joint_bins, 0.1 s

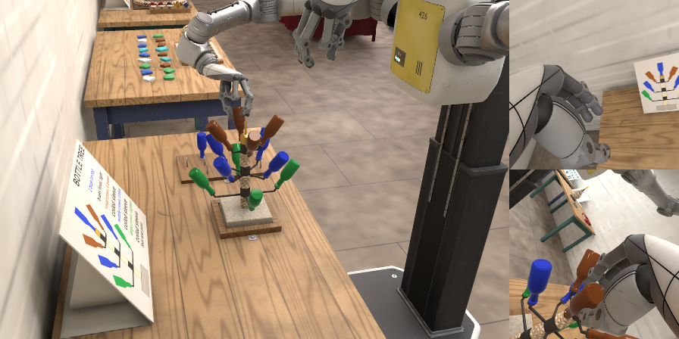R joints 70 49 -65 86 145 -76 -106, 577 -77 1058, -6 50 -86, -73 56 38, 26, tips 15 29 134, 26 71 136, 7 70 136, -11 47 60. L joints 105 102 -77 110 -90 79 -119, 528 383 1345, 7 -16 -99, -91 -42 0, 39, tips 14 -23 134, 26 -78 136, 7 -78 136, -11 -43 71. Torso joints 816. Base. Camera 825 1168 1577, -20 -85 -48, -97 22 1

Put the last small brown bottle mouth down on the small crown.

128 128 128 128 128 128 128 66 128 128 128 128 129 128 128 129 129 128 128 128 128 128 128 128 128 128 128 96 128 128 128 128 128 128 128 128 128 128 128 128 128 128 128 128
